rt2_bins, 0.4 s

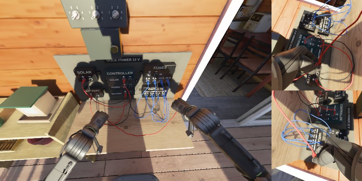R 441 -260 195, 53 -46 -71, 68 73 3, 1, tips 9 28 104, 14 47 106, 6 38 53, -8 36 47, -18 35 43. L 419 157 159, 60 23 -77, -69 63 -36, 0, tips 13 -31 105, 13 -50 106, 6 -38 53, -8 -36 47, -18 -35 43. Base. Camera 132 -5 655, 70 -4 -71, -6 -100 0

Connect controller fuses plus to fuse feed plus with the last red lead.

0 167 168 173 126 129 181 255 128 128 128 128 128 128 128 128 128 128 128 128 128 128 128 175 95 146 108 104 78 255 128 128 128 128 128 128 128 128 128 128 128 128 128 128 128 128 128 128
